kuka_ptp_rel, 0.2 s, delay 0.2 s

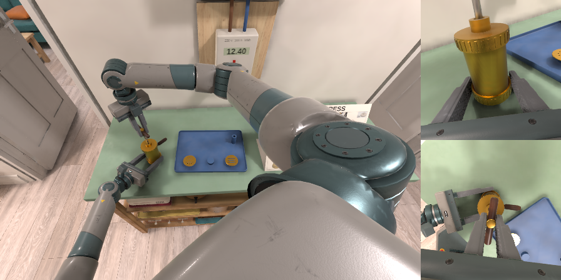R joints 67 33 -70 92 -110 98 53, 649 -193 1043, 0 -1 -100, 2 -100 1, 17. L joints 30 1 -49 55 -79 30 -86, 650 -197 857, 33 -89 -31, -94 -34 0, 71. Torso joints 892. Base. Head -44 52. Camera 111 -54 1610, 44 -43 -79, -69 -72 0

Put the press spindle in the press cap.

R: PTP_REL {A1 -0.70, A2 -0.13, A3 -0.34, A4 -0.60, A5 -0.63, A6 -0.91, A7 -0.35}
R: GRIP(0.0)
L: GRIP(60.6)
